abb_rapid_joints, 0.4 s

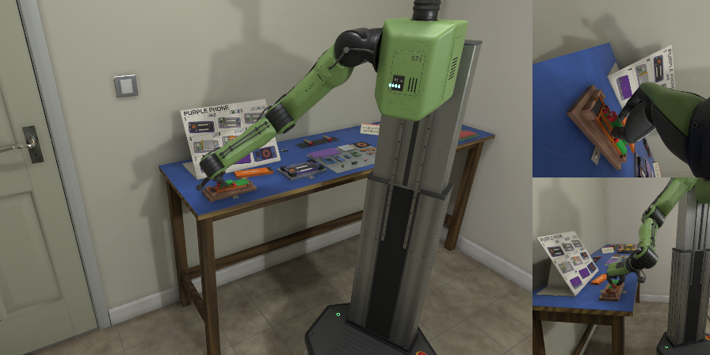R joints -1 44 57 -100 84, 167 -617 58, -61 6 -79, -35 -92 20, 5, tips 16 31 124, 16 59 126, 6 44 66, -10 41 59. Torso joints 860. Base. Camera 1145 298 722, -73 -53 -44, -59 81 1
MoveAbsJ [-1.3,43.5,56.7,-100.1,84.2], vmax, fine, tool0;
g_MoveTo 5.1;
Set_thumb [16.0,31.5,124.2];
Set_index [16.0,59.5,126.1];
Set_middle [6.4,43.8,66.4];
Set_ring [-9.9,41.3,59.1];
Set_torso [860.3];
Set_base [0.0,0.0,0.0];

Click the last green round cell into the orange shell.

MoveAbsJ [-0.5,43.0,54.6,-98.2,84.2], vmax, fine, tool0;
g_MoveTo 0.0;
Set_thumb [15.9,37.5,122.2];
Set_index [16.1,53.6,124.3];
Set_middle [6.4,43.8,66.0];
Set_ring [-9.9,42.3,58.2];
Set_base [-0.1,0.0,0.0];
